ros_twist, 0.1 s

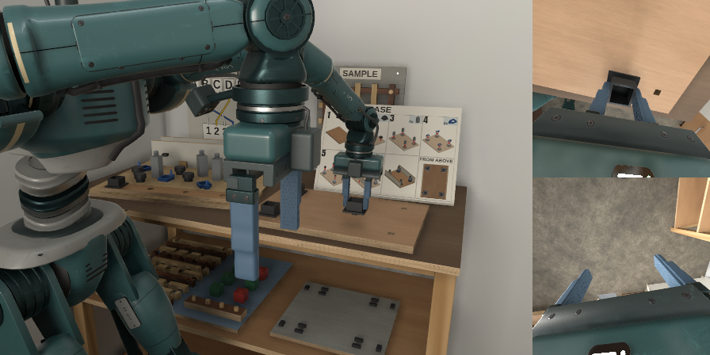R 502 -264 273, 0 0 -100, 0 100 0, 110. L 472 415 79, -1 0 -100, 100 -4 -1, 38. Base. Camera 650 -658 462, -35 89 -29, 93 36 0

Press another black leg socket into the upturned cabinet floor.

right_twist: {linear: {x: 0.000, y: 0.000, z: 0.000}, angular: {x: 0.00, y: 0.00, z: 0.00}}
right_gripper: {position: 0.110}
left_twist: {linear: {x: 0.202, y: -0.105, z: 0.007}, angular: {x: 0.00, y: 0.07, z: -0.08}}
left_gripper: {position: 0.028}
cmd_vel: {linear: {x: 0.000, y: 0.000}, angular: {z: 0.00}}
